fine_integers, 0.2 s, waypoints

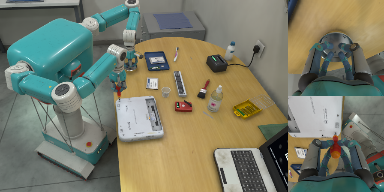R 439 -22 875, -2 2 -100, -99 16 3, 17, tips 0 -15 121, 14 0 122, 0 15 122, -16 0 122. L 332 292 775, 0 0 -100, 58 -82 0, 22, tips 0 18 123, 18 0 123, 0 -18 123, -18 0 123. Base. Camera 921 -764 1674, -30 65 -69, 90 44 3
43890,-2249,87524,20327,-23840,-431,1655,0,-1539,12133,1392,0,12199,0,1456,12206,-1622,0,12205,33232,29212,77496,-29934,-9480,50,2176,0,1755,12342,1773,0,12300,0,-1761,12306,-1756,0,12290,0,0,0

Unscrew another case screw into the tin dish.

43997,-2285,87288,25777,-17740,-337,187,0,1460,9834,-2508,700,8650,450,-2495,8458,2376,800,8656,33214,29231,77515,-29937,-9479,42,2192,0,1814,12334,1785,0,12297,0,-1773,12303,-1769,0,12287,-5,3,-8
